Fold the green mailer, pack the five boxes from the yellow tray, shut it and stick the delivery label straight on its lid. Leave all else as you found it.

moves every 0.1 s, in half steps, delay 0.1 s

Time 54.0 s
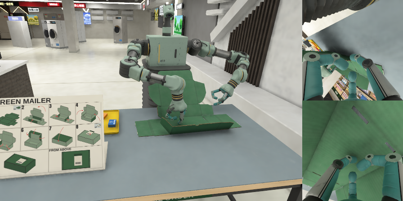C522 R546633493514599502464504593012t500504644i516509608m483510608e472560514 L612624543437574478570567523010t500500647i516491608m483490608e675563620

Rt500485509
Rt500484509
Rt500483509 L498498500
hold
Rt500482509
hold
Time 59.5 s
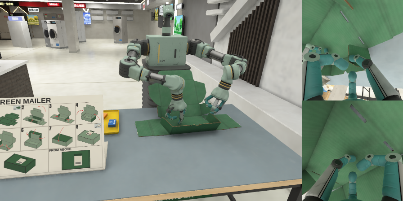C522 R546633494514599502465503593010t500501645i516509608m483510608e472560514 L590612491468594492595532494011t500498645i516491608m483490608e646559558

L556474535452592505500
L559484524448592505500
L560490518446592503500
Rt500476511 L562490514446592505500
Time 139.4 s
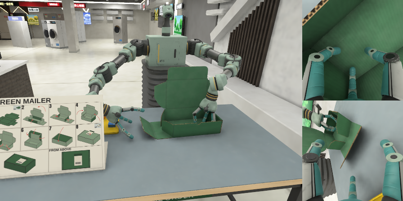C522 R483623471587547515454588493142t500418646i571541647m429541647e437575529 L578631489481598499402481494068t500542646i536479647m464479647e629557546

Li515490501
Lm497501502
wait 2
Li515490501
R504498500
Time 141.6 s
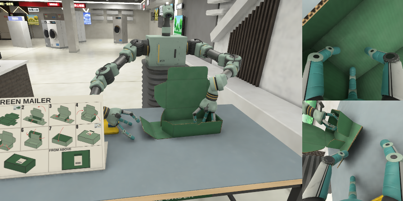C522 R484624471587546515455589491102t500486649i571541647m429541647e437575529 L578631489481598499402481494069t500542646i537479646m464479646e629557546

Rt500506497
hold
Li513491502
hold
R512500503499500510500
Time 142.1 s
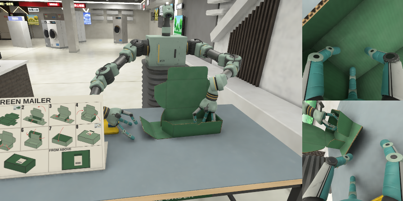C522 R484624471587546515455589491098t500492646i571541647m429541647e437575529 L578631489481598499402481494069t500542646i537479646m463479646e629557546

R531504505497498528500
R551506509494498537500
R570504513495498531500
R578502514497500512500
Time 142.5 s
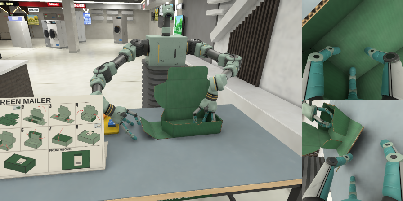C522 R490625473578560515441580489098t500493646i571541647m429541647e432574531 L578631489481598499402481494069t500542646i537479647m463479646e629557546

R584500516501500492500t500499501
R580500516504500481500t500498501
R574498515504500479500t500497502 Li513491502
R564498514503500486500
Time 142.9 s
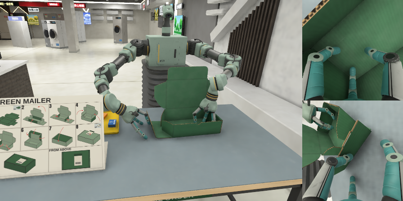C522 R503625475582555516446583490098t500493646i571541647m429541646e435577531 L578631489481598499402481494069t500542646i537479647m463479646e629557546

R557500510t500496502
R549500509500500498500t500495502
R543500508500500502500t500494502
R537498506t500494502 Li512492502
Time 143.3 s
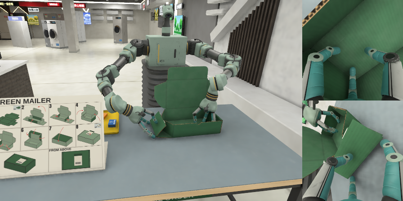C522 R511625477583553516448585490099t500492647i571541647m429541646e437580531 L578631489481598499402481494069t500542646i537478647m463479646e629557546

R531496507498500504500
R525490506498500502500
R519484504500500500500t500501500
R512478503501500492500t500505499
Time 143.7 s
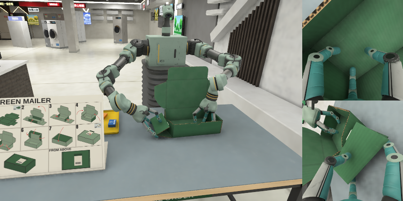C522 R515624477583554515447584490103t500488648i571542646m429543646e437579531 L578631489481598499402481494069t500542646i537479647m463479646e629557546

R506476501504500481500t500509497i499498501
R504474500505498471500t500511496m501498501
R502474500506498463500t500511495i498498501 Li512492502
R502472500508500459500
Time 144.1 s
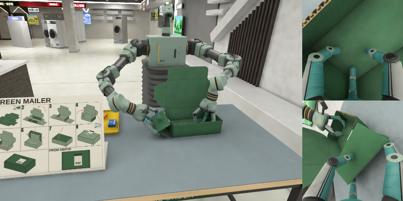C522 R515619477589542517459591492097t500498645i571543646m429543646e438582532 L578631489481598499402481494069t500542646i537479647m463479646e629557546

R504470502508500457500 Lm498501502
R506474501507500465500
R506480501504500478500
R504490500
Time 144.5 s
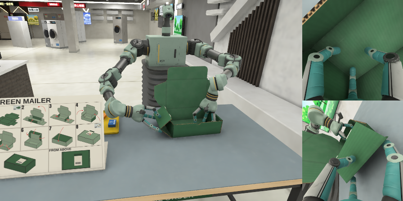C522 R516615478596522518478598496096t500501643i571544646m429544646e440586532 L578631489481598499402481494069t500542646i537479647m463479646e629557546

Rt500488505
Rt500479507 Li512492502
Rt500479507
Rt500481504
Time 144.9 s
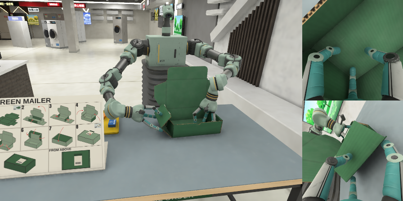C522 R516615478596521518480598496105t500483649i570543646m429543646e441586533 L578631489481598499402481494069t500542646i537479647m463479646e629557546

Rt500493501
Rt500508497 Lm499500502
hold
R510496501 Li512493502
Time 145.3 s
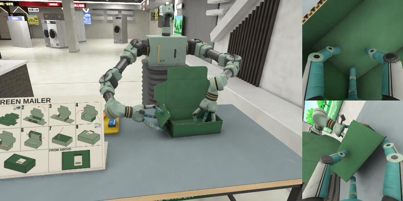C522 R516614478596521518480598496106t500483649i570543646m429543646e441586533 L578631489481598499402481494069t500542646i537479647m463479646e629557546

R525490506
R539486508499500506500
R549488509497500514500 Li511493502
R551492509495500527500
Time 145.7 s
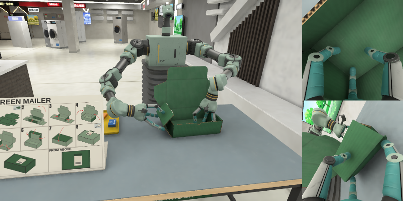C522 R521613478595524518477597495103t500486648i571542646m428542646e440586532 L578631489481598499402481494069t500542646i537479647m463479646e629557546

R551498509494500537500
R545502509493500545500
R539506508491500549500
R533508507491500549500
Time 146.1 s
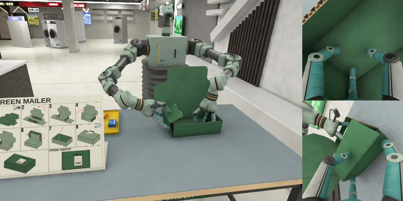C522 R528614480587547517454588491104t500486648i571542646m429542646e440579529 L578631489481598499402481494069t500542646i537479647m463479646e629557546

R529510505491500549500
R524512504491500549500t500512497
R522516504489500551500t500517495
R521518504489500551500t500517495
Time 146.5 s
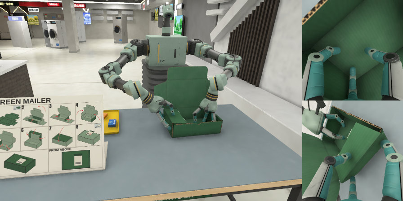C522 R532616481570571513431571487098t500493646i570542647m429542647e443570524 L578631489481598499402481494069t500542646i537479647m463479646e629557546

R521520504489500551500t500516493
R518524502491500551500t500507496
R516532502491500551500t500498499
R514536503491500551500t500486503
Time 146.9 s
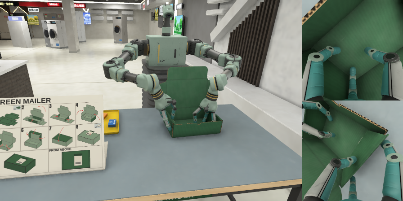C522 R534620481545589508413546483095t500502643i570542647m429542647e452562519 L578631489481598498402481494068t500542646i537479647m464480646e629557546

R514534503491500549500t500483504 Li510492502m499499502
R512528501492500543500t500480505
Rt500482505
R504506500497500512500t500492504
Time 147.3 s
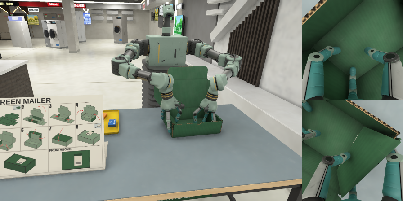C522 R536625481522597504404522481107t500479649i570542647m429542647e464556515 L578631489481598498402481494068t500542646i537479647m463479646e629557546

Rt500508502 Li510492502m499499502
hold
Rt500517497
R500500500t500525490 Lm499499502
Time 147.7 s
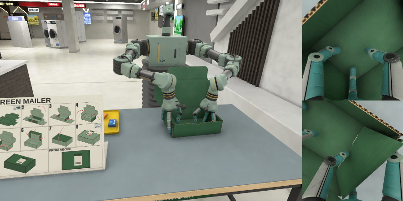C522 R536625481521598504404521481104t500484652i570542647m429542647e464556515 L578631489481598498402481494068t500542646i537479647m463479646e629557546

hold
R498502500 Lm499498502
R496502498 Li509492502
Rt500489500
